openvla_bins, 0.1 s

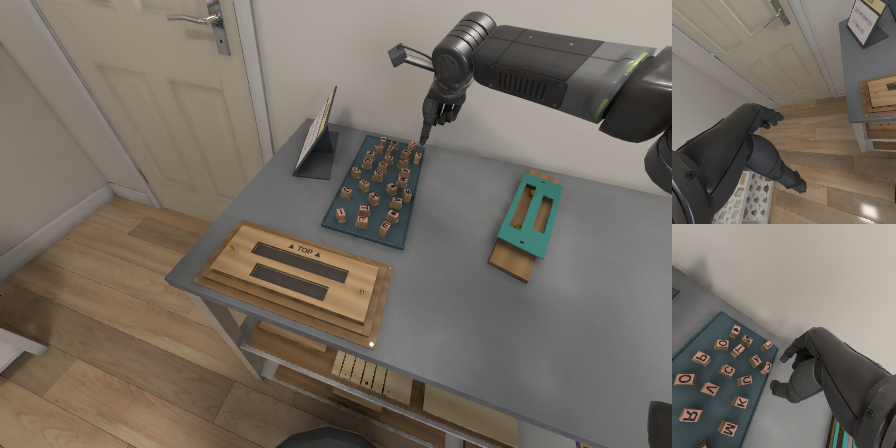R 208 -211 612, -4 66 75, 36 -69 63, 20, tips 15 21 124, 15 69 126, 6 43 74, -10 40 66, -21 39 59. L -387 -13 158, -5 66 75, 20 74 -64, 96, tips 15 12 123, 21 -106 124, 4 -106 125, -13 -107 122, -28 -104 102. Base. Head -12 35. Camera 405, 5 -66 -75

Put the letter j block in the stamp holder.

128 132 136 128 128 128 31 127 123 130 126 140 131 128 129 130 128 128 129 129 128 130 128 128 128 128 128 128 255 128 128 128 128 128 128 128 128 128 128 128 128 128 128 128 128 128 128 128 128
